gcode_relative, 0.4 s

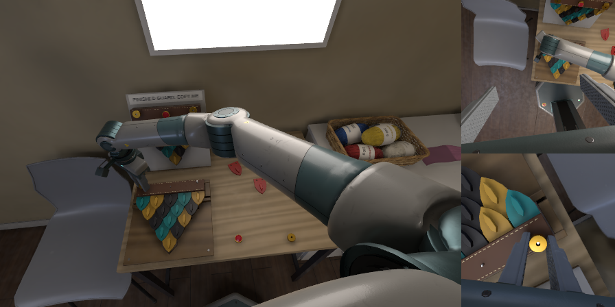R 645 118 71, 0 0 -100, 81 59 0, 26. L 611 172 690, 0 0 -100, 0 -100 0, 128. Base. Head -21 50. Camera 129 -26 768, 59 -24 -77, -37 -93 0

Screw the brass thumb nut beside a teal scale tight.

T1 G91 G1 X0.4 Y0.8 Z0.0 A0.1 B0.0 C-35.7 S40.8
